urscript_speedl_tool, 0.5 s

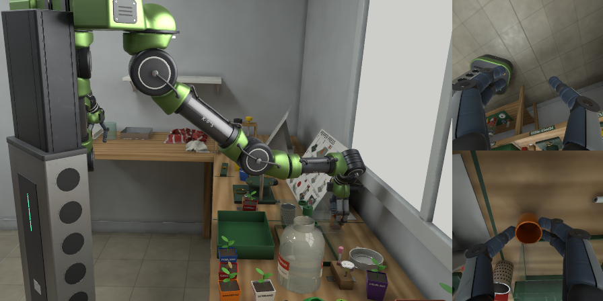R 411 596 1296, 0 100 0, 7 0 -100, 35, tips 0 -26 145, 12 25 147, -12 26 147. L -575 467 1762, 0 100 0, 52 0 85, 71, tips 0 45 146, 12 -44 147, -12 -44 147. Base. Camera 1451, 1 27 96, 100 -3 0

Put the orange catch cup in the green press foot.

speedl(in_tool([-0.026, -0.026, -0.205, 0.00, 0.01, 0.03]), a=5) # right
rq_move(215) # right
set_thumb([0.000, 0.000, 0.000]) # right
set_index([0.000, 0.000, 0.000]) # right
set_middle([0.000, 0.000, 0.000]) # right
speedl(in_tool([0.000, 0.000, 0.000, 0.00, 0.00, 0.00]), a=5) # left
rq_move(110) # left
set_thumb([0.000, 0.000, 0.000]) # left
set_index([0.000, 0.000, 0.000]) # left
set_middle([0.000, 0.000, 0.000]) # left
set_base([0.000, 0.000, 0.000])
